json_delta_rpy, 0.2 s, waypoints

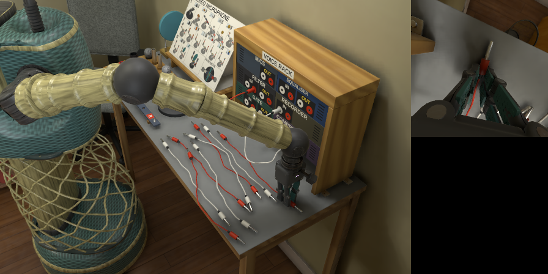R 935 -300 818, 1 -1 -100, -71 -71 0, 13. Camera 834 -1209 1827, -13 75 -65, 99 15 -3

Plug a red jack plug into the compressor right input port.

{"arm": {"position": {"x": -1.9, "y": -0.5, "z": 8.0}, "rotation": {"roll": 0.0, "pitch": 0.1, "yaw": 0.0}, "grip": 0.00}}
